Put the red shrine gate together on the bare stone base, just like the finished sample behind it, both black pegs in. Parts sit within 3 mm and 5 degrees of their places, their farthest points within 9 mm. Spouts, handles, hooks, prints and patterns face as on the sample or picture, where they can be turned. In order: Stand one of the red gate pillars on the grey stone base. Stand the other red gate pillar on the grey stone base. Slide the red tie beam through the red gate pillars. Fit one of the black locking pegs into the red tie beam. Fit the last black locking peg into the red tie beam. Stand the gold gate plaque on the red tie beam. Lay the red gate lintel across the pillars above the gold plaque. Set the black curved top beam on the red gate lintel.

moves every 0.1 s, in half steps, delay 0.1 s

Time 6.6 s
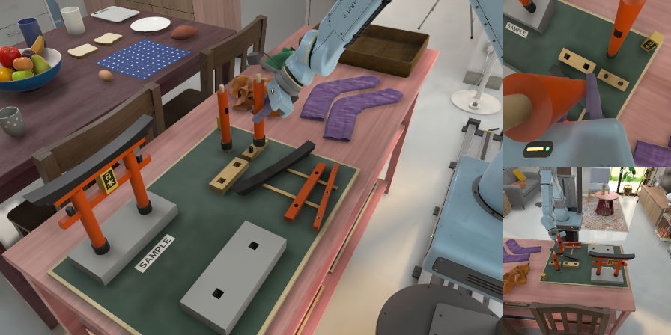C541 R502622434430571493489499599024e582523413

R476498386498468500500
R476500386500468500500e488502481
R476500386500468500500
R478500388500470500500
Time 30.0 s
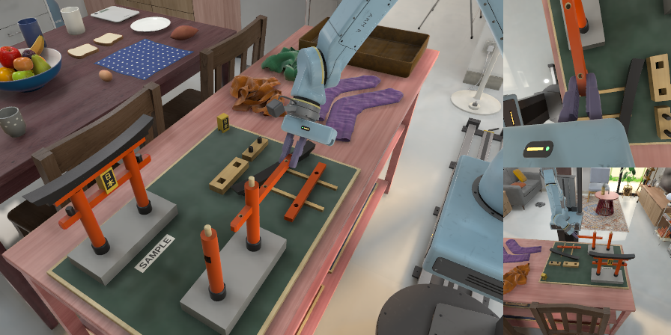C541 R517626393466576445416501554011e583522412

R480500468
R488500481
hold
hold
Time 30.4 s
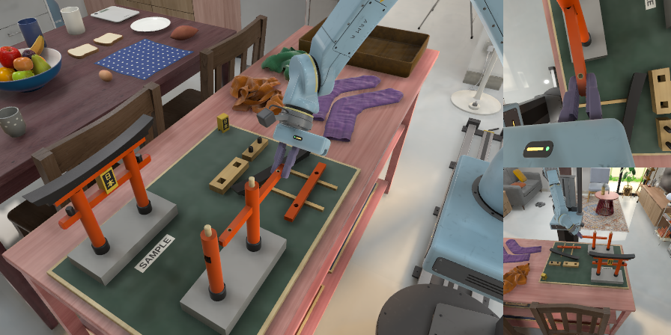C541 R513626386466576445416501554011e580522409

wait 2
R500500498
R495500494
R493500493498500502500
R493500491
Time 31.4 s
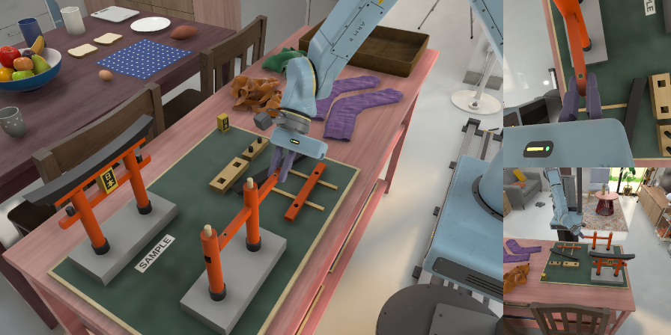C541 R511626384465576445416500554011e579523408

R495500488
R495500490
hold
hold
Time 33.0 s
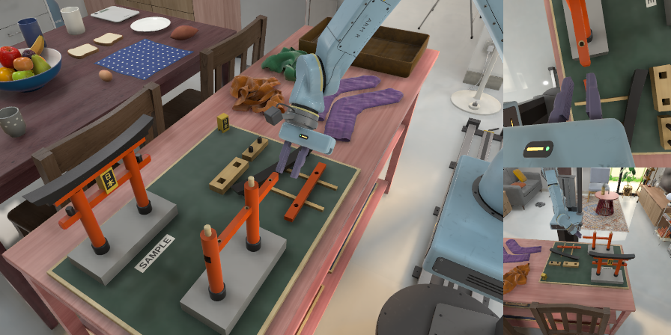C541 R516626388465575444415500553021e582522411

R487502475
R483500472
R483500470
R483500470
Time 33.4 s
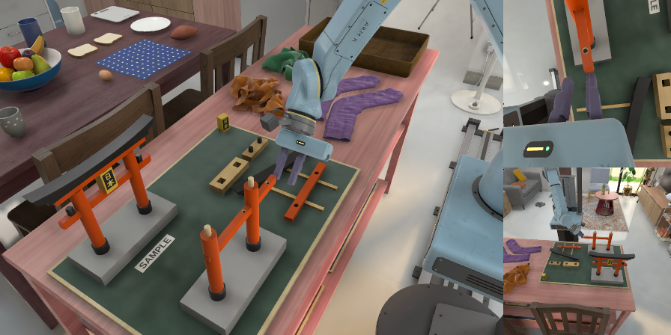C541 R514627382465575444415500553021e580523409

R483500474
R486500477
R490500481
R493500487
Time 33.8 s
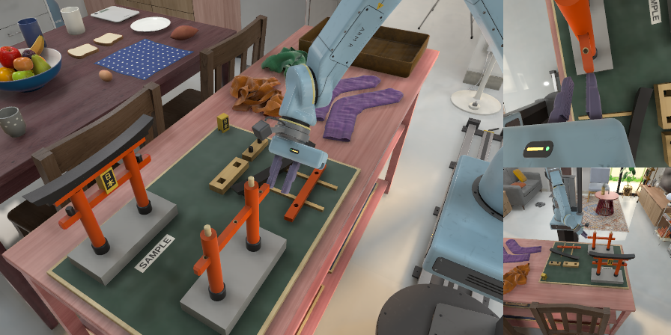C541 R510627377465575444415500553021e578523406

hold
hold
hold
R509502527
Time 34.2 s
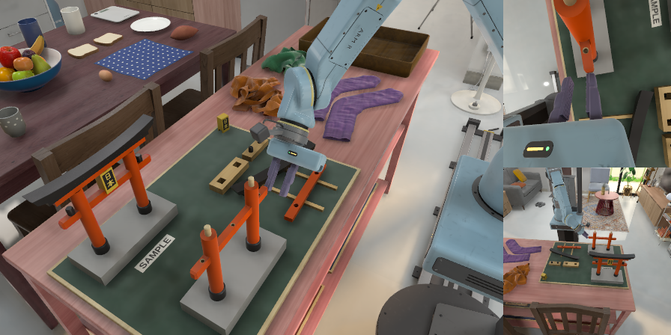C541 R510627376465575444415500553021e577524405

R518504558500504500500
R511512587498508502500
R497520601498512502503
R488526610498516500503e498526561
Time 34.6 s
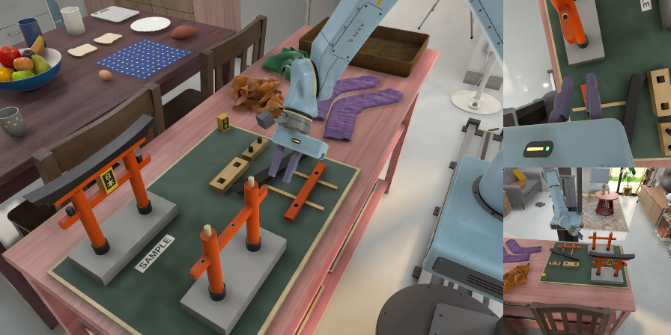C541 R512628390462574445417499556021e579524411

R488524610498516500500
R488526612498516502500
R488526610498516502500
R488526610498516502500
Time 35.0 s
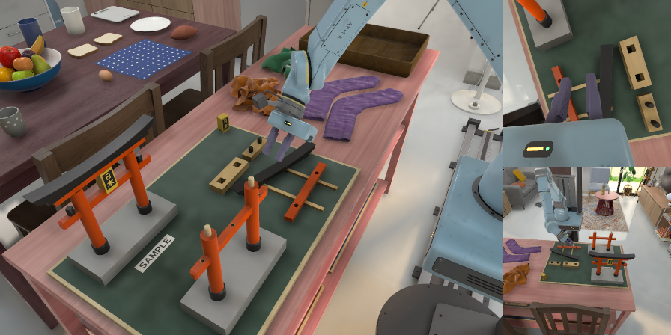C541 R509634414455573449425500566024e579530423

R488524610498516502500
R488524610498516502503
R487526608500514500500
R487530600500514500500
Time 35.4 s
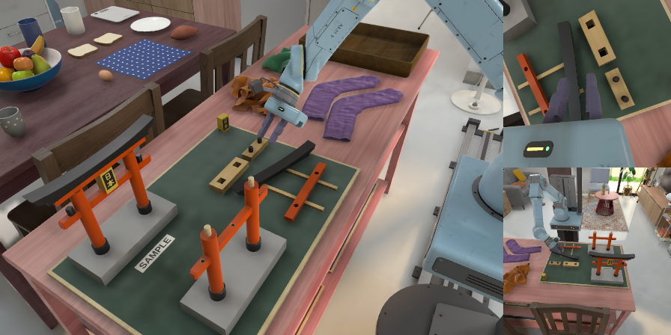C541 R507639438448572453433500574027e578538435

R483536582498512502500
R482540542500508502500
R481542508
R487526493500502500500
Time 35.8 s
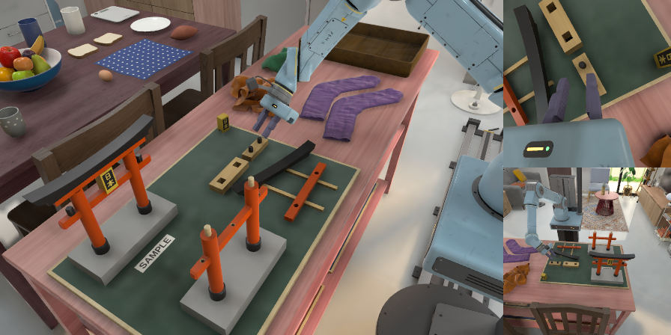C541 R503648452445571457438500579027e575548443

hold
hold
hold
hold
R493512493
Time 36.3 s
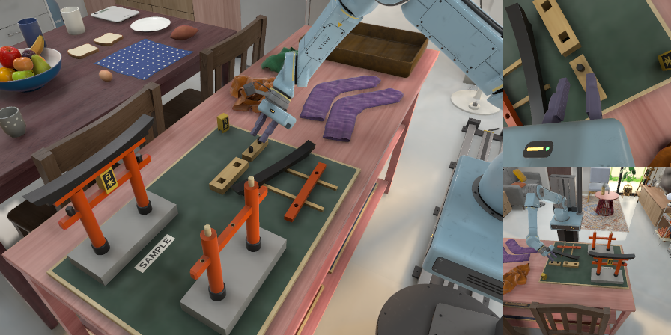C541 R502650451445571457439500579027e574551443

R487524487500500500497
R484530484
R486526485502500500495
R491520487
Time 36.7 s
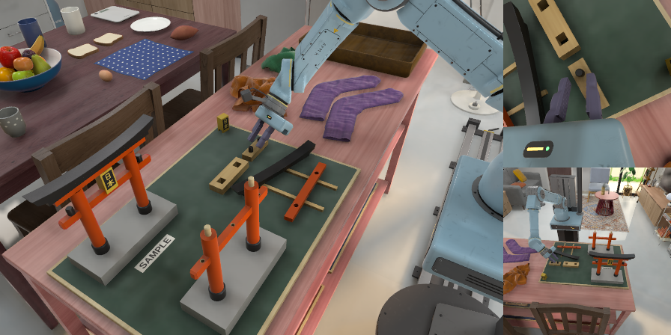C541 R500654449445571457439500579024e572554443

R493514489
R497508494
hold
R498504496500500500478
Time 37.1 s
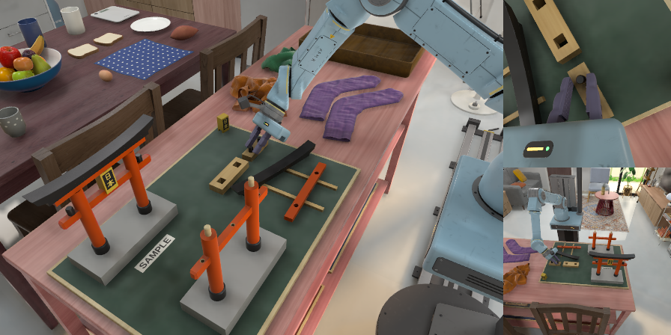C541 R499657447445572458439500579022e570556443

hold
R498504498
hold
hold
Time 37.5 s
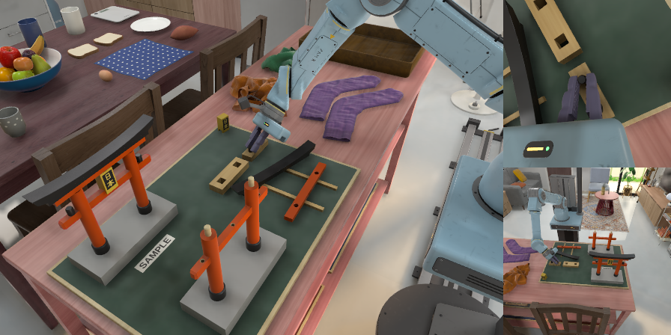C541 R499657446445572457439500579012e570556443

hold
R498478496
R499454486500498500500
R503440455500494502500
R506442425500490500500
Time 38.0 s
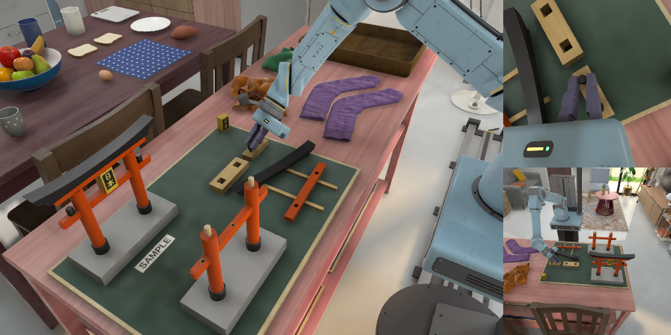C541 R499652445445572457438500579012e571552441

R506446409500486500500
R508446403500486500500
R508448403500486500500
R508448405500486500500
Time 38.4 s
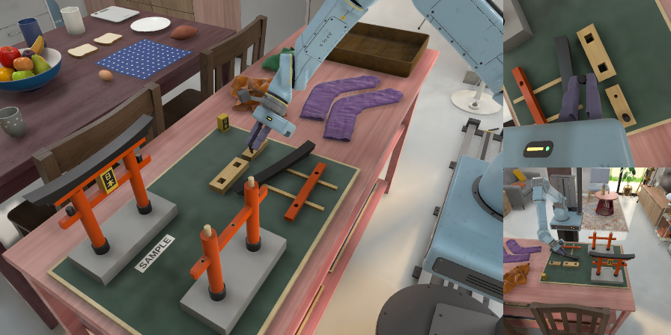C541 R500640427448571453432499573012e573540431

R508446403500486500500
R510446404500486500500
R508448407500486500500
R508448405500488500500
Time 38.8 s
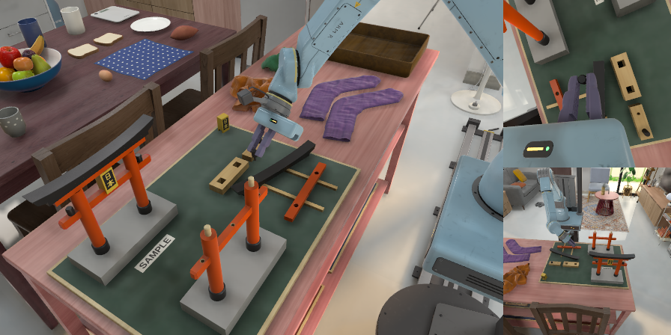C541 R502628406453572448425499566012e576530419

R508448403500488500500
R508448405500486500500
R507454411500486500500
R505464417500488502500
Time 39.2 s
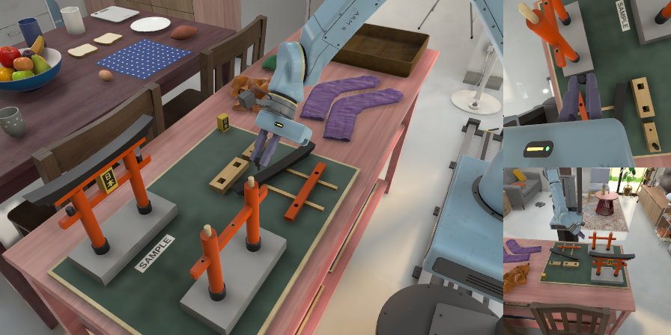C541 R503617385459572444419498558012e581522407

R500492442
R496516466498496500500
R496518484
R498508496500500500500
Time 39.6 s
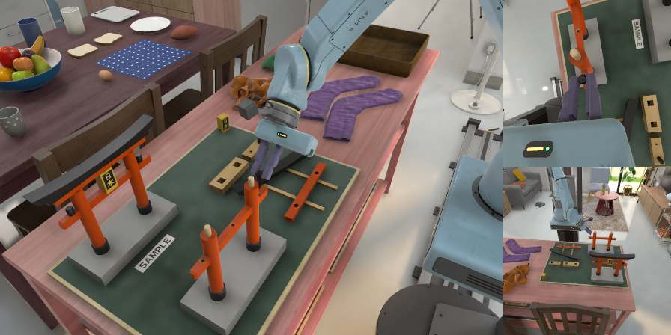C541 R503614372462571441415498553012e581520401

R500500500
hold
hold
hold
R500504498496500502500
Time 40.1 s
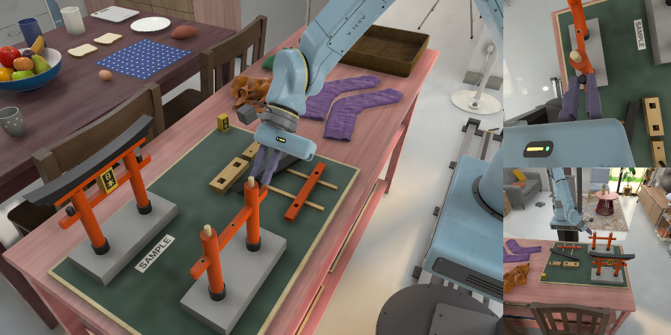C541 R503615371462571441415498553012e580521401

R498508496494500505500
R498510496493500507500
R500510496
R500510498
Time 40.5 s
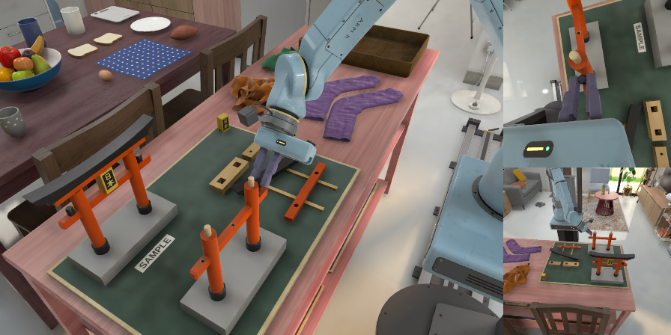C541 R503616370459568439415497553012e579522404

R500510498
R500512500
R500512502
R500514500
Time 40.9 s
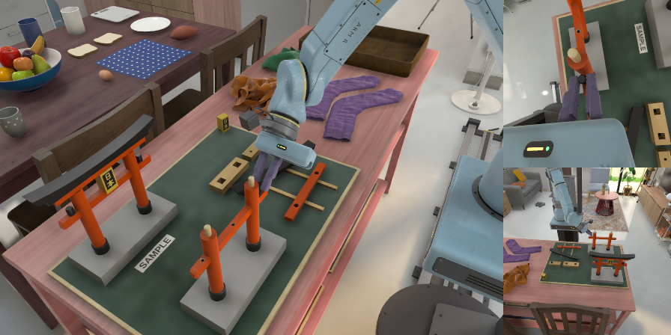C541 R503619370459567438415497553012e578523405

R500516500
R500516500e493508511
R500516502
R500514502
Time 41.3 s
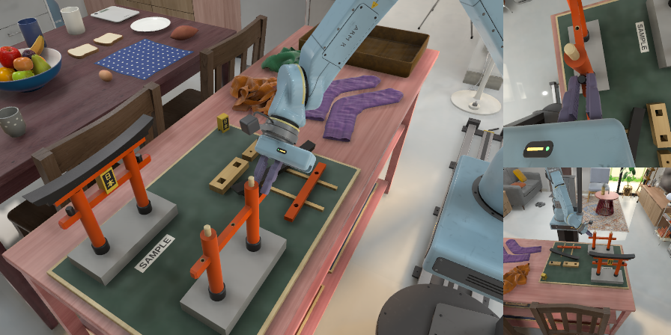C541 R503621370459567438415497553012e577525406

hold
R500508500
R498502500
hold
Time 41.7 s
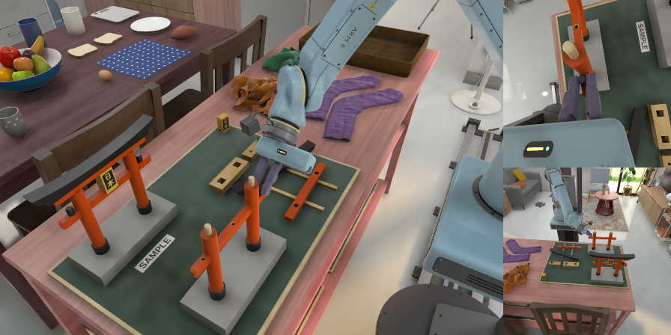C541 R503621370459566438415497553012e576525407

hold
R500502500
hold
R500502500500502500513
hold
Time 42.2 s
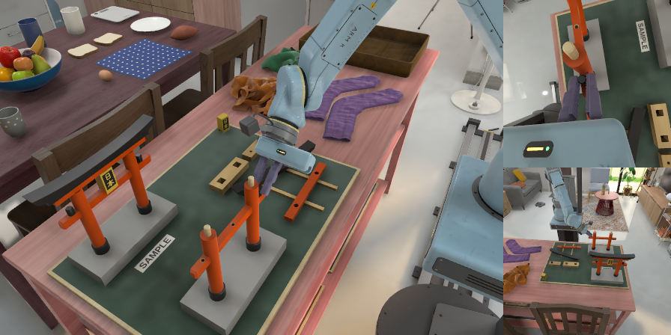C541 R503621370459567438415497553012e576525407

hold
hold
hold
hold
R503486514
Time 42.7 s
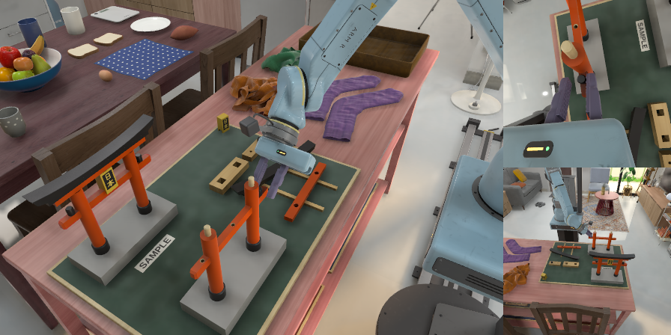C541 R503621370459567438416497554025e576525407

R507476531502500500500
R510480559509500493500
R509494582519500488500
R504512594524500483500
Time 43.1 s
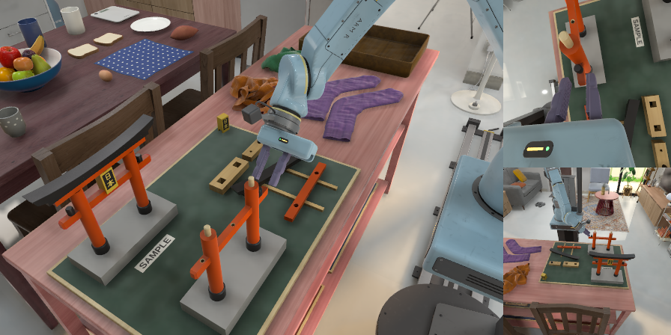C541 R504618377460570440416497554025e580522407

R498528597528500479500
R494534595530500479500
R494534595532500479500
R496534595532502479500
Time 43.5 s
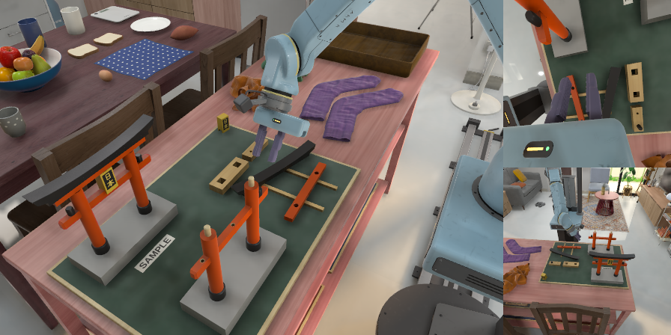C541 R504622398471585456415498553025e577524405

R494536595532502479500
R494534595532500480500
R496532595532500480503
R496532597532500479503
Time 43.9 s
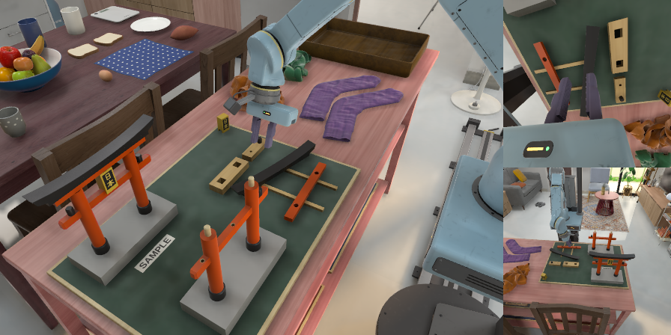C541 R503629419485596478415499553025e570530403

R496532595532500479500
R494532595530500481500
R496534593530500481500
R497540585528500481500
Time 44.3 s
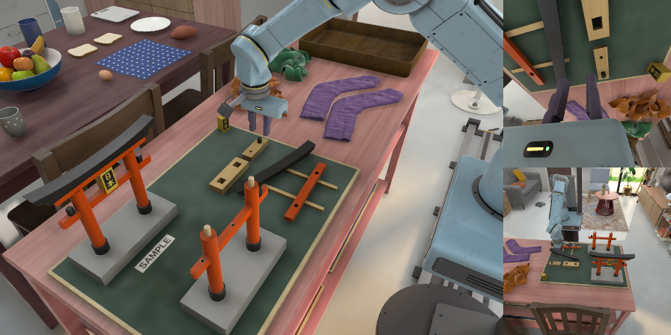C541 R503636440500600501415500553028e560540402

R497544569523500486500
R500548542513500493500
R502548520
R502530504
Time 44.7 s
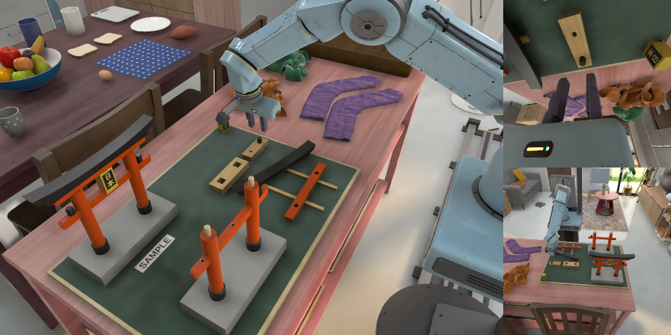C541 R503645455511598517415501553028e552552403

hold
hold
hold
hold
